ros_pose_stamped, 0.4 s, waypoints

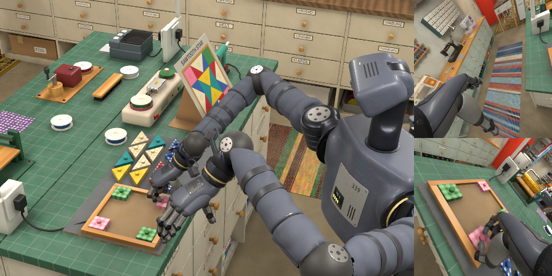R 464 -429 886, -4 0 -100, 97 -22 -4, 11, tips 18 28 107, 18 63 108, 7 45 63, -10 42 57, -22 41 51. L 536 -7 1171, 0 0 -100, -100 0 0, 96, tips 15 12 123, 21 -106 124, 4 -106 125, -13 -107 122, -28 -104 102. Camera 850 926 2064, -30 -78 -56, -94 35 1
right_pose: {position: {x: 0.4644, y: -0.4292, z: 0.8865}, orientation: {x: -0.781, y: -0.624, z: 0.014, w: 0.014}}
right_gripper: {position: 0.0109}
right_thumb: {thumb_x: 0.0180, thumb_y: 0.0279, thumb_z: 0.1066}
right_index: {index_x: 0.0177, index_y: 0.0627, index_z: 0.1085}
right_middle: {middle_x: 0.0067, middle_y: 0.0448, middle_z: 0.0632}
right_ring: {ring_x: -0.0101, ring_y: 0.0415, ring_z: 0.0567}
right_little: {little_x: -0.0219, little_y: 0.0413, little_z: 0.0514}
left_pose: {position: {x: 0.5364, y: -0.0071, z: 1.1710}, orientation: {x: 0.707, y: -0.707, z: 0.000, w: 0.000}}
left_gripper: {position: 0.0960}
left_thumb: {thumb_x: 0.0151, thumb_y: 0.0120, thumb_z: 0.1231}
left_index: {index_x: 0.0211, index_y: -0.1057, index_z: 0.1242}
left_middle: {middle_x: 0.0040, middle_y: -0.1062, middle_z: 0.1253}
left_ring: {ring_x: -0.0125, ring_y: -0.1069, ring_z: 0.1216}
left_little: {little_x: -0.0281, little_y: -0.1044, little_z: 0.1022}

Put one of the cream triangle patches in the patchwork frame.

right_pose: {position: {x: 0.4645, y: -0.4292, z: 0.8955}, orientation: {x: -0.781, y: -0.624, z: 0.014, w: 0.014}}
right_gripper: {position: 0.0096}
right_thumb: {thumb_x: 0.0172, thumb_y: 0.0296, thumb_z: 0.1066}
right_index: {index_x: 0.0180, index_y: 0.0646, index_z: 0.1081}
right_middle: {middle_x: 0.0057, middle_y: 0.0433, middle_z: 0.0727}
right_ring: {ring_x: -0.0101, ring_y: 0.0388, ring_z: 0.0630}
right_little: {little_x: -0.0214, little_y: 0.0396, little_z: 0.0570}
left_pose: {position: {x: 0.5365, y: -0.0069, z: 1.1710}, orientation: {x: 0.707, y: -0.707, z: 0.000, w: 0.000}}
